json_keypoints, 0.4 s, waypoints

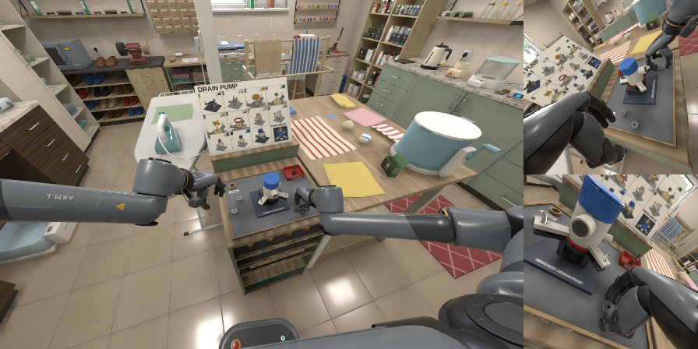R 509 -210 28, 0 1 -100, 100 3 0, 30, tips 17 23 124, 26 70 125, 6 70 125, -13 40 67. L 484 110 162, 0 0 -100, -83 55 0, 42, tips 17 -17 123, 26 -76 124, 6 -76 124, -13 -40 67. Base. Head -6 46. Camera 131 -9 619, 70 -8 -71, -11 -99 0
{"right": {"points": [508.6, -210.6, 147.9, 483.7, -210.4, 27.8, 534.2, -209.1, 28.0], "thumb": [16.7, 23.3, 123.7], "index": [25.6, 70.0, 125.1], "middle": [5.6, 70.5, 124.6], "ring": [-13.1, 40.4, 66.7]}, "left": {"points": [484.5, 110.3, 281.6, 458.6, 127.3, 161.6, 510.2, 93.3, 161.6], "thumb": [17.0, -17.4, 123.2], "index": [26.2, -75.7, 124.3], "middle": [5.6, -75.6, 124.5], "ring": [-13.1, -40.3, 66.5]}, "base": [0.0, 0.0, 0.000], "head": [-0.111, 0.794]}

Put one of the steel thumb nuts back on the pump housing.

{"right": {"points": [508.7, -210.6, 147.8, 495.1, -210.1, 27.7, 523.0, -209.4, 27.8], "thumb": [17.6, 37.7, 120.8], "index": [25.1, 60.2, 123.2], "middle": [5.6, 61.7, 122.7], "ring": [-13.1, 40.4, 63.7]}, "left": {"points": [484.4, 110.4, 281.6, 458.5, 127.4, 161.7, 510.2, 93.3, 161.6], "thumb": [17.2, -17.4, 123.2], "middle": [5.6, -75.7, 124.5], "ring": [-13.3, -40.0, 66.0]}, "head": [-0.113, 0.794]}
